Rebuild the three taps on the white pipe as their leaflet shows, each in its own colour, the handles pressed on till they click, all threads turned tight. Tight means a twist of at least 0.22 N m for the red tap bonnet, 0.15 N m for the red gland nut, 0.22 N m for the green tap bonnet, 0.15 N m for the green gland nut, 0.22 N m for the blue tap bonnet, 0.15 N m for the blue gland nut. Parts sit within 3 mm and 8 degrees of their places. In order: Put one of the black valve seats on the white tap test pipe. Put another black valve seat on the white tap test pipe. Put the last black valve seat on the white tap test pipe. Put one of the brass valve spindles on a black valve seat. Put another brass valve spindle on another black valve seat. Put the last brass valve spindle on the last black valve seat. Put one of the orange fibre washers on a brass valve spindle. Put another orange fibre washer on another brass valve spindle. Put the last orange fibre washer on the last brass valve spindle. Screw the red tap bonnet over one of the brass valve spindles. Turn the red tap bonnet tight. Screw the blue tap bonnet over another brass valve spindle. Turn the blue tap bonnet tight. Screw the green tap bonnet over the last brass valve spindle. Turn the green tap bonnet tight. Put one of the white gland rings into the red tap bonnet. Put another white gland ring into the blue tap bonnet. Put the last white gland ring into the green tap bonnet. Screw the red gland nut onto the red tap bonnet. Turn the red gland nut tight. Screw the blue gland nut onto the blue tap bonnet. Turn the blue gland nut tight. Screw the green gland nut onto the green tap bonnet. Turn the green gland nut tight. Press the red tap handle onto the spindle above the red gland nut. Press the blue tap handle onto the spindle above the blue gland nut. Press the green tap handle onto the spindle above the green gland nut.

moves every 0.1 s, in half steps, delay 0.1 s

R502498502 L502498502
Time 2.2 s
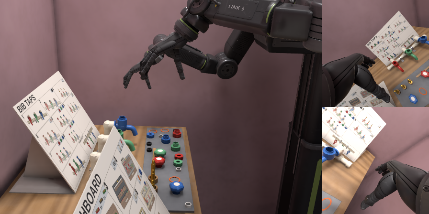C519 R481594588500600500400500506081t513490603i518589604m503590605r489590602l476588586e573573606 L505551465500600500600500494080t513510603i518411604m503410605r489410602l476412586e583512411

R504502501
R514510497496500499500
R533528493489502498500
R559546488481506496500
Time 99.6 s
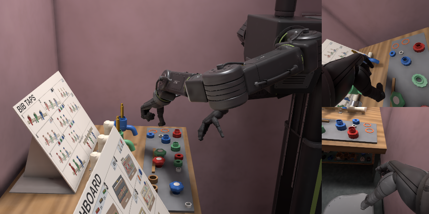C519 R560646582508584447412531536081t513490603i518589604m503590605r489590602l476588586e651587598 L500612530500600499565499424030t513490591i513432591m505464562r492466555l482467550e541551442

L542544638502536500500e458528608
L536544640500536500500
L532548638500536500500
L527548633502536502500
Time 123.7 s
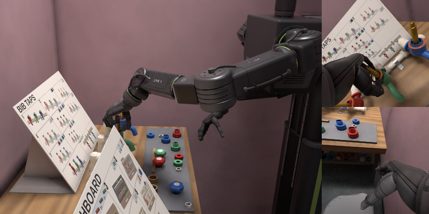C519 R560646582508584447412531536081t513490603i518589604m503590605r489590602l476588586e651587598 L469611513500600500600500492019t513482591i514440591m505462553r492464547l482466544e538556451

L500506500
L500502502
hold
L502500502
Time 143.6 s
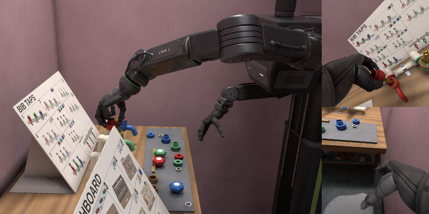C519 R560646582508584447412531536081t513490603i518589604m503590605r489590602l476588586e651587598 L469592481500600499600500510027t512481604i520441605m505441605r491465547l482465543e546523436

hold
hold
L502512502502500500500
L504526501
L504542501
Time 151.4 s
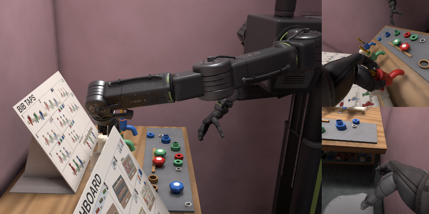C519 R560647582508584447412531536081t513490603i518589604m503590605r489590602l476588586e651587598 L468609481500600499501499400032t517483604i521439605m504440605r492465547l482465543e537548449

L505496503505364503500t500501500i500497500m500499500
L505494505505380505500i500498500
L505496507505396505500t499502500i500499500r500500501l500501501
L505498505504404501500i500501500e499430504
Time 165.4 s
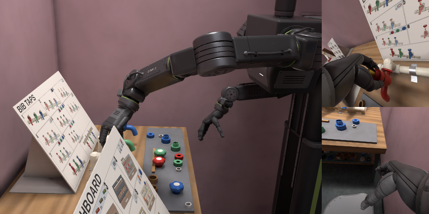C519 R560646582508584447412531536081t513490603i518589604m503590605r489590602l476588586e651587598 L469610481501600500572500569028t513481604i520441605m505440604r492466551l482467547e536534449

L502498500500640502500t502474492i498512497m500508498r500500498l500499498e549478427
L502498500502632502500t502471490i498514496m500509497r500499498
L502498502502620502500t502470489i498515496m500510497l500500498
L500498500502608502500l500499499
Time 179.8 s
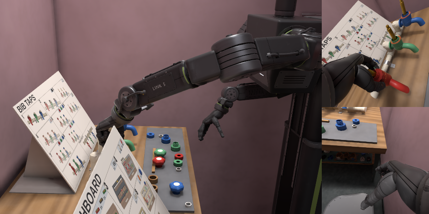C519 R560646582508584447412531536081t513490603i518589604m503590605r489590602l476588586e651587599 L468611480501600499587498451036t515486605i521436605m506437605r491465549l481466545e544532435

L500496500501394504500t499499500r500500502l500500501
L498494498499378504500l500500501
L498494500499364504500t498495500i499505500m500505500r500501505l501501505e460524555
L498496502498354502500t499495500m500501500r500501504l501501504
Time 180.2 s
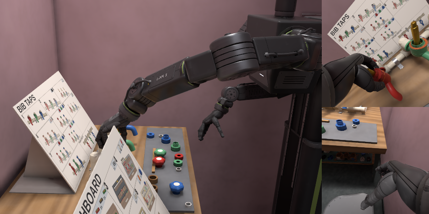C519 R560646582508584447412531536081t513490603i518589604m503590605r489590602l476588586e651587599 L469611480502600500600498505035t514485605i521437605m506437605r491465552l481466546e543533437

L501496504498372502500t499500500i499505500e449510584
L503498504498414500500t501498500i500501500m499501500
Lt503488498i499505499m499506499r500500499
Lt504476493i499510497m499512496r500500497l500500498
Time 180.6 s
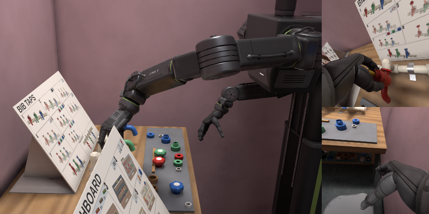C519 R560647582508584447412531536081t513490603i518589604m503590605r489590602l476588586e651586598 L468610481500600501573500569033t511485605i520441606m506439605r491466555l482467550e536535448

Lt504469489i498515495m500516494
Ll501500498
L504498499500502500500i498515496m500516494r500500498l501500498
L502498500500532500500t502471490r500500498
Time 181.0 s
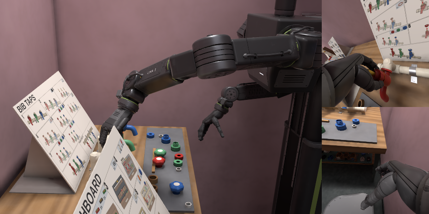C519 R560646582508584447412531536081t513490603i518589604m503590605r489590602l476588586e651586598 L468610481500600500568500573028t513481604i520442605m506440605r492466553l482467548e535536450

L502498498500568500500r500500498l500500498e526486454
L502498498500598500500
L502496498500612500500t502470489m499515494r500500498l500500498
L502498498500618500500e538484444
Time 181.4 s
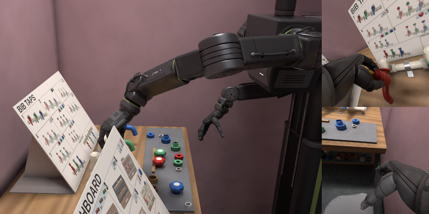C519 R560646582508584447412531536081t513490603i518589604m503590605r489590602l476588586e651586599 L469611481501600500590499545028t513482605i520442605m506441605r492466551l482467546e538534445

L502498498500618502500
L502498498500614502500r500499498l500499499e531492461
L500498498502606502500
L498496498503586504500
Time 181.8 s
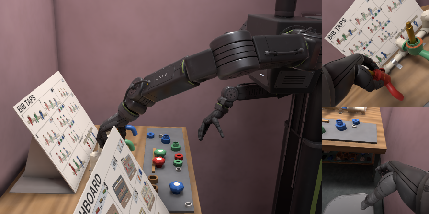C519 R560646582508584447412531536081t513490603i518589604m503590605r489590602l476588586e651587599 L469611481502600499598498481027t513482604i520442605m505441605r492466549l482466544e544532437

L498496498503554504500
Lt500484496i499508498m500508497
Lt499500500i500499500m500499500
L500498498500484500500t499501500e502500498
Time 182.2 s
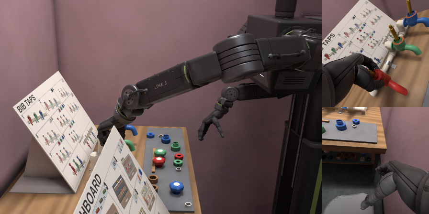C519 R560646582508584447412531536081t513490603i518589604m503590605r489590602l476588586e651587599 L469611481500600500588500452028t514483605i520442605m505441605r492465548l482466544e545533435

L502500498500454500500t499501500i500498500m500498500e503508495
L502500500500424500500i500498500m500498500
L500498500500402502500t499501500i500497500m500497500
L498494500499390504500t500503500i500496500m500496500e479510527
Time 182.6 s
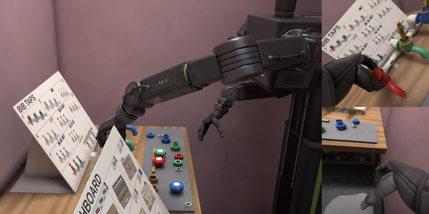C519 R560647582508584447412531536081t513490603i518589604m503590605r489590602l476588586e651587599 L469611481502600500597498476033t514484605i521439606m505438605r492465548l482466544e545534434

L500494500499384504500i499497500m500497500
L500496502498382502500t499495500i499505500m500504500r500501508l500501506
L502498502498382502500e453512571
L503498504498390500500t499494500i500506500m500505500e452498579
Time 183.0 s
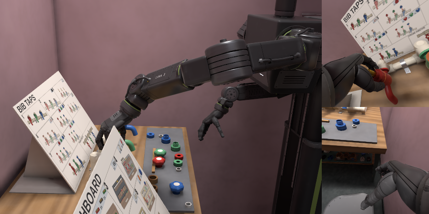C519 R560646582508584447412531536081t513490603i518589604m503590605r489590602l476588586e651587598 L469610480500600501592499539034t513485605i520438606m505437605r492466552l482467547e542536439

L503498504498422500500t501500500i500504500m500506500
Li500501500m500506500
Lt503492499i500505499m500503499
Lt503479495i499510497m499507496r500500498l501500499
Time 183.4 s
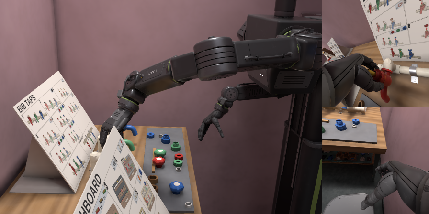C519 R560646582508584447412531536081t513490603i518589604m503590605r489590602l476588586e651587598 L468610480500600500568500573032t511486605i520441606m506441606r492466556l482467550e536537449

Lt503469490i498515495m499512494l501500498
L502498502t503472491i498514496r500500497
L502498500500518500500t502478494i498511497m500510497l500500498
L502498500500546500500r500500498l500500498e515484473
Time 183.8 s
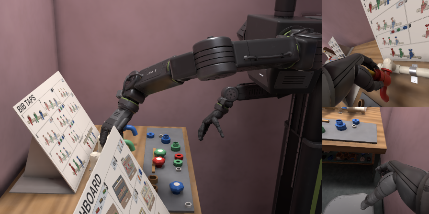C519 R560646582508584447412531536081t513490603i518589604m503590605r489590602l476588586e651587598 L469611481500600500568500573028t512482604i520442605m505441605r492467553l483467548e535537450

L502498500500572500500t501478494r500500498
L502498500500586500500r500500498l500500498
L502498500500574500500t501475492i499513496m500512495r500500498
Lt502472491i499515496m500513495r500500498l500499498
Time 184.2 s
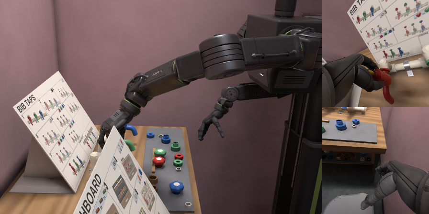C519 R560646582508584447412531536081t513490603i518589604m503590605r489590602l476588586e651587599 L469611481500600500590500544028t512483605i520442605m505441605r492467551l482467546e538534444

Lt502470489i498516495m500514494r500500498
Lr500499498l500499498
Lt501474491i498513496m499512495
Lt500478494i499511497m499510497l500499499
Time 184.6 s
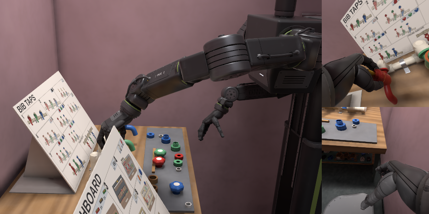C519 R560646582508584447412531536081t513490603i518589604m503590605r489590602l476588586e651587599 L469611481500600500595500531028t511482604i520442605m506441605r492466549l482466544e541534440

Lr500499499
L502496500500502500500
L500498500500526500500
L500498500500562500500e518490476
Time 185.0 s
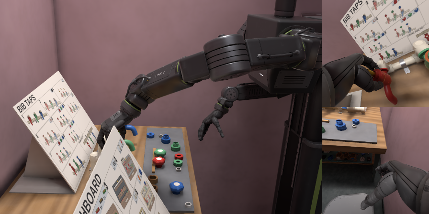C519 R560646582508584447412531536081t513490603i518589604m503590605r489590602l476588586e651587599 L469611481500600500595500531028t511483604i521442605m505441605r492465548l482465543e541534440

L500496498500572502500t502476493i498511497m500511496r499499499
L500496498500554502500t502473491i498512496m500512495
Lt503470490i498514496m499513495
Lt502469489
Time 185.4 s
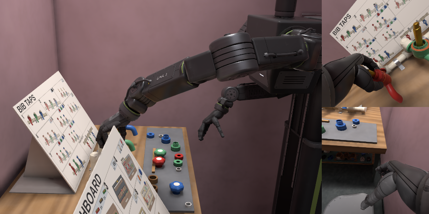C519 R560646582508584447412531536081t513490603i518589604m503590605r489590602l476588586e651587599 L468611481500600500600500498028t511483604i521443605m506442605r491464547l482465543e543533437

Li497514496m499513495
hold
L500496498500508500500
L502498500500536500500
L502498500500568498500
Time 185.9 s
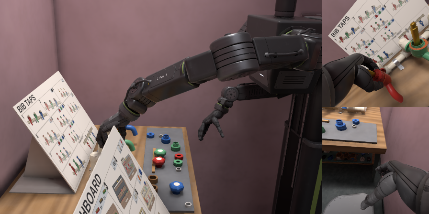C519 R560646582508584447412531536081t513490603i518589604m503590605r489590602l476588586e651587599 L469611481500600500600500495028t511483604i520443605m505442605r491464547l482465543e544533436

L500498498500566500500e504484497
L498496498
L498496498501518504500
hold
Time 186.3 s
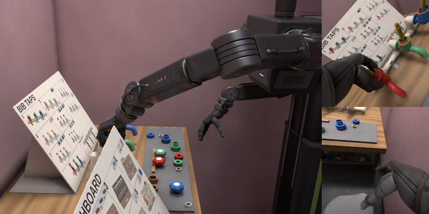C519 R560646582508584447412531536081t513490603i518589604m503590605r489590602l476588586e651587599 L469611481501600500593499464028t511483604i520443606m505441605r491464547l482465543e544531436

hold
hold
L498498498500528500500e503522493
L498498500500558500500e513562483
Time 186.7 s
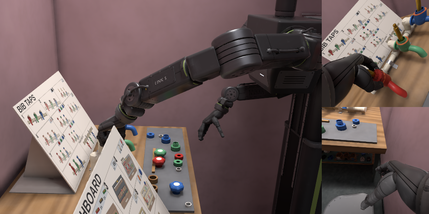C519 R560646582508584447412531536081t513490603i518589604m503590605r489590602l476588586e651587599 L469611481500600500592500462028t511483604i520443606m505442605r491464547l482465543e544531436

L498498498500570500500
L498496498502554502500
hold
hold
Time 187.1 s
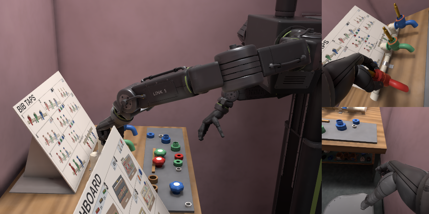C519 R560646582508584447412531536081t513490603i518589604m503590605r489590602l476588586e651587599 L469611481500600499577499436028t511483604i520443606m505442605r491464547l482465543e546540433

hold
hold
L498498498498538500500
L498498500498570500500
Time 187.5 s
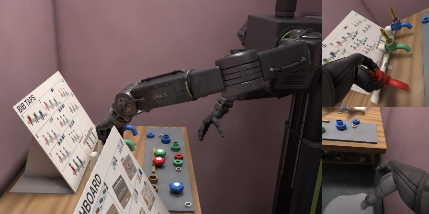C519 R560646582508584447412531536081t513490603i518589604m503590605r489590602l476588586e651587599 L469611481500600500574500433028t512483604i520443606m505442605r491464547l482465543e547541433

L498496500502570500500
L498496500504546501500t499469489i498515495
hold
hold
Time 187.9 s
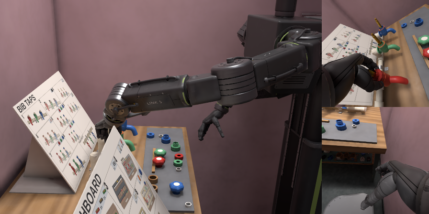C519 R560646582508584447412531536081t513490603i518589604m503590605r489590602l476588586e651587599 L469611481501600500549500413028t512483604i520443606m505442605r491464547l482465543e545547436

hold
hold
L496498501498538500500
L496498501498570500500
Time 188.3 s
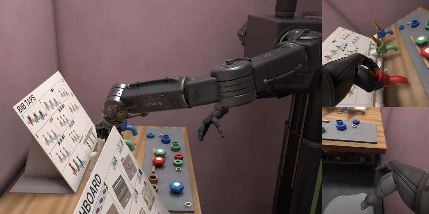C519 R560646582508584447412531536081t513490603i518589604m503590605r489590602l476588586e651587599 L469611481500600500546500411028t511483604i521443606m506442605r491464547l482465543e545548437

L496496503500570500500
hold
hold
hold
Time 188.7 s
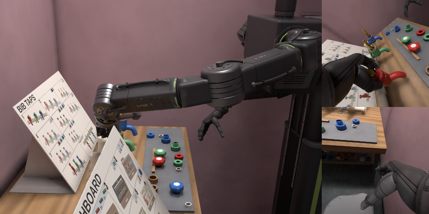C519 R560646582508584447412531536081t513490603i518589604m503590605r489590602l476588586e651587598 L468611481500600500516500401027t510482604i521442606m506442605r491464547l482465543e540551445

hold
L498496502500502502500
hold
hold
